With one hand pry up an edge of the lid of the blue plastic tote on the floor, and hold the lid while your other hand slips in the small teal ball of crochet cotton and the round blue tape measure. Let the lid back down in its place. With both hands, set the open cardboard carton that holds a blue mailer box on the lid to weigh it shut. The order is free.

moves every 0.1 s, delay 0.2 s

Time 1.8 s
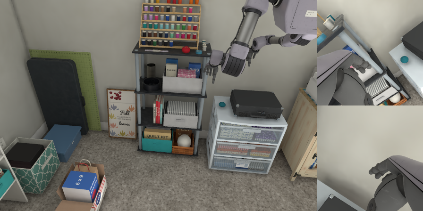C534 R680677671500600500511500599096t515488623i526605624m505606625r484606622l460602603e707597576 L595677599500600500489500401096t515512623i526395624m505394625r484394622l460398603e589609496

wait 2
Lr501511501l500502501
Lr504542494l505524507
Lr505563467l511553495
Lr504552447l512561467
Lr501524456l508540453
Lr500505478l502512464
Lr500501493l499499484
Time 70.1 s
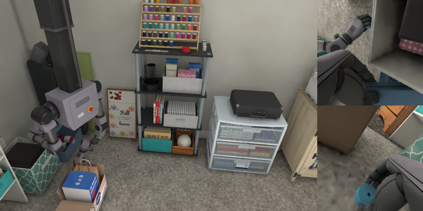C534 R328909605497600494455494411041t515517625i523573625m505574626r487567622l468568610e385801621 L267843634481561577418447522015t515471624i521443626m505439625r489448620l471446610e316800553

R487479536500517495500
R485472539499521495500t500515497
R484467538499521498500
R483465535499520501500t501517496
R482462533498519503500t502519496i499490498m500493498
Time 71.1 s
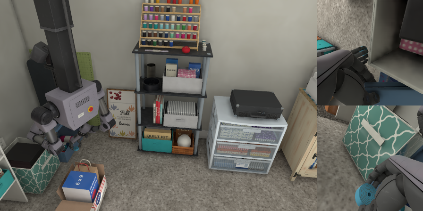C534 R311879637492599491412489454040t514518624i523573625m505574626r487567622l468568610e399799627 L267843634481561577418447522015t515471624i521443626m505439625r489448620l471446610e316800553

R464496541502518499500t502517497i499490498m500493498
R464503539502517498500t503519496i499489498m500492498 Lt503466486r500502499
R464506539502517497500t503520496
R464508539502517496500
R465512535503515497500
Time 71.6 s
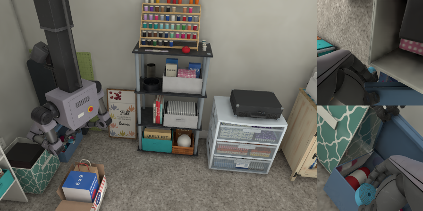C534 R292875657490599496402490485040t515518624i523573626m505574626r487567622l468568610e390801636 L267843634481561576418447522015t515471624i521443626m505439625r489448620l471446610e316800553

R467516529503512497500
R473525518502507498500
R479532508
R488533502
R495529500
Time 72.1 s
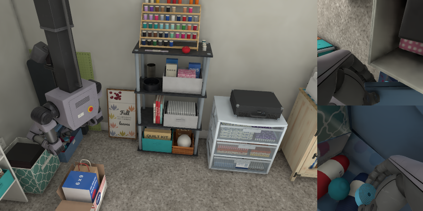C534 R276885672495600500400495506040t515518624i523573626m505574626r487567622l468568610e369800645 L267843634480561576418447522015t515471624i521443626m505439625r489448619l471446610e316800553

R499524500
R501519501t501515497i499491498m500494498
R501513501t500505500i500497500m500498500
R501507501t500499500i500501500m500501500
Rr500501500l500501500
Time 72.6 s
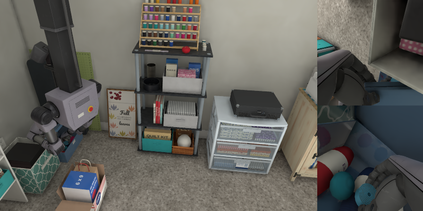C534 R273898672495600500400495506040t515518624i523573626m505574626r487567622l468568610e352796648 L267843634481561576418447522015t515471624i521443626m505439625r489448619l471446610e316800553

R501501501i500501500m500501500r500502500l500502500
R501500501500501500500t501500500i500501500m500501500
Rt500497500i500503500m500503500r500504500l499504500
Rt500494500i501508500m500507500r499509500l498508500
Rt500492500i501510500m500509500r499515500l497513500
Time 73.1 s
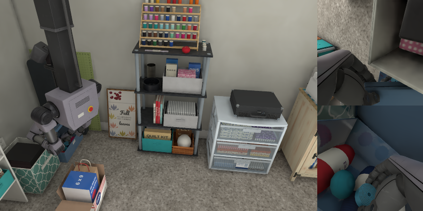C534 R273899672495600500400495507045t515516624i523575626m505576626r487569622l467570610e349796648 L267843634481561576418447522015t515471624i521443626m505439625r489448619l471446610e316800553

Rt500493500m500508500r499513500l497512500
Rt500496500r499510500 Li498522490r500501500
Rl499504500
R499498502l499502500
R499489502
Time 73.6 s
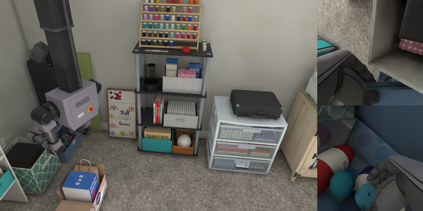C534 R273899672495600501400495507063t515507624i524585626m505586626r486585622l464585610e349796648 L267843634481561576418447522015t515471624i521443626m505439625r489449620l471446610e316800553

R500479501
R505472501
R510466501
R517464498
R524464495
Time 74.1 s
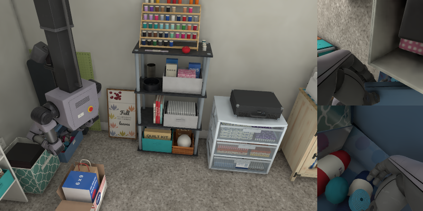C534 R274890672495600501400495507064t515507624i524586626m505586626r486587622l464586610e360799647 L267843634481561577418447522015t515471624i521443626m505439625r489449620l471446610e316800553

R531473487499499500500
R536483479499498500500
R537487475
R533487476499498500500
R526489481
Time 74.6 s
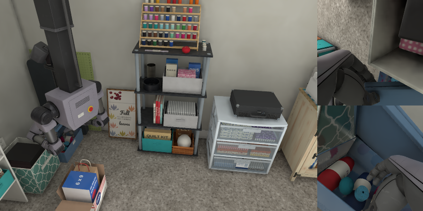C534 R289875665495600501400495505064t515507624i524586626m505586626r486587622l464586610e383801640 L267843634481561577418447522015t515471624i521443626m505439625r489449620l471446610e316800553

R518492487
R510495493
hold
hold
R499499502
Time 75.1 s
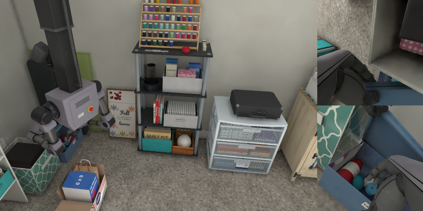C534 R300871656495600500400495504064t515507624i524586626m505586626r486587622l464586610e398799633 L267843634481561576418447522015t515471624i521443626m505439625r489449620l471446610e316800553

hold
L500500501
L499500500 B500500498
L498500499500499500500 B500500495
L497500497 B500500493
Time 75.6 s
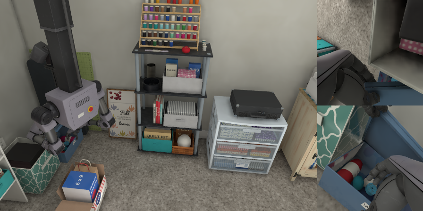C534 R300871657495600500400495504064t515507624i524586626m505586626r486587622l464586610e398799633 L267843634481561577418447522015t515471624i521443626m505439625r489449620l471446610e316800553

L496500495500498501500 B500500490
L496500494500497501500 B500500487
L496499492500497500500 B500500485
L495499491500497500500 B500500483
L494500490500496500500 B500500482
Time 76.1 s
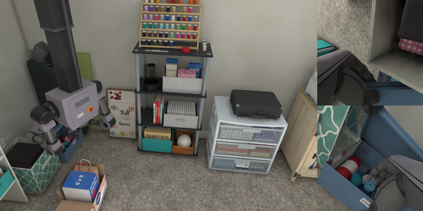C534 R302871659495600500400495507064t515507624i524586626m505586626r486587622l464586610e399799632 L267843634480561576418447522015t515471624i521443626m505439625r489449620l471446610e315801552

L493500489501496500500 B500500480
L492500488500496500500 B500500479
L492499488500496500500 B500500478
L492500487500496501500 B500500477
L493500487500495500500 B500500476
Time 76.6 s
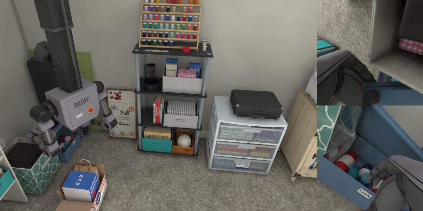C534 R308871662495600500401495515064t515507624i524586626m505586626r486587622l464586610e403799628 L267843634481562576418447522015t515471624i521443626m505439625r489449620l471446610e311801549

L493500487500495500500 B500500476
L492499488501496500500 B500500477
L492500488500496500500 B500500478
L493500489500496500500 B500500479
L494500490500496501500 B500500479
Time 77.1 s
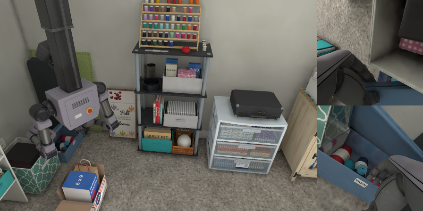C534 R316871666495600501403495523064t515507624i524586626m505586626r486587622l464586610e407799624 L267843634481561577418447522015t515471624i521443626m505439625r489449620l471446610e306802545

L494499491500496501500 B500500481
L495500493500497500500 B500500483
L495499495501498500500 B500500486
L495499496501498500500 B500500488
L496499497500498500500 B500500490
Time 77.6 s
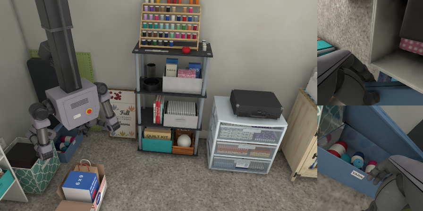C534 R322871669495600501405495530064t515507624i524586626m505586626r486587622l464586610e410799620 L268843634481562576418447523015t515471624i521443626m505439625r489449620l471446610e302801541

L498500499 B500500492
B500500495
L500500502
hold
L500500504
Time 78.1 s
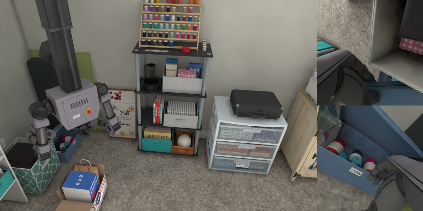C534 R325871670495600501406495533064t515507624i524586626m505586626r486587622l464586610e412799619 L268843634482562576418447523015t515471624i521443626m505439625r489449620l471446610e299801540

hold
hold
hold
L509509497501502504500
L517520492502504508500
L524527488502506510500
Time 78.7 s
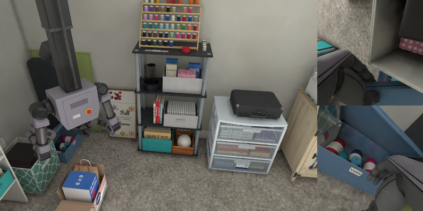C534 R325871670495600501406495533064t515507624i524586626m505586626r486587622l464586610e412799619 L267843634481561577419447523015t515471624i521443626m505439625r489449620l471446610e299801540

L526528485502506511500
L525530485502505512500
L522533488502504513500
L519535492503502513500
L517536495503501513500
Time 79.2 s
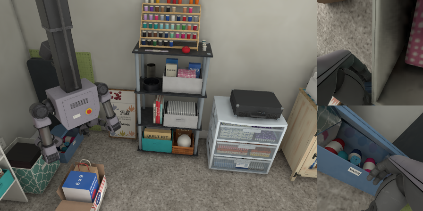C534 R325871670495600501406495533064t515507624i524586626m505586626r486587622l464586610e412799619 L279858628477554581433431527015t514471624i521443626m505439626r489449620l471446610e315800533

L515538495503500513500
L512539493502500513500
L509534493502501511500
L506526494501501508500
L503516496500500505500
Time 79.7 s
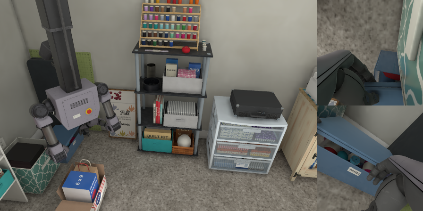C534 R325870671495600501406495533064t515507624i524586626m505586626r486587622l464586610e412799619 L286877626465542584452415522015t514471624i521443626m505438626r489449620l471446610e329798533

hold
L500501499
hold
hold
hold
L500500499
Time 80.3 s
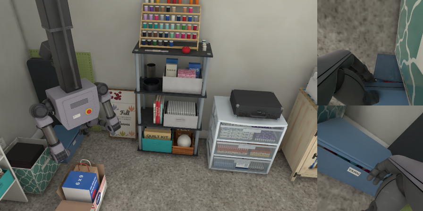C534 R325871670495600501406495533064t515507624i524586626m505586626r486587622l464586610e412799619 L287883625463538585458412521015t514471624i521443626m505438626r489449620l471446610e330798534

L500501499t505467486m500513493
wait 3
L502501496499500501500
L503503493500500503500
L504504491500500504500
L505504491500500504500
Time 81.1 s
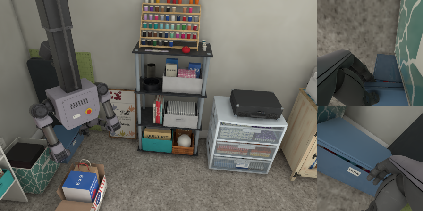C534 R325870671495600501406495533064t515507624i524586626m505586626r486587622l464586610e412799619 L287883624463538585458412521015t514471624i521443626m505438626r489449619l471446610e330798533

L505504491500500504500
L504503492501500503500
L503502493500500502500
L502502494
L500504497
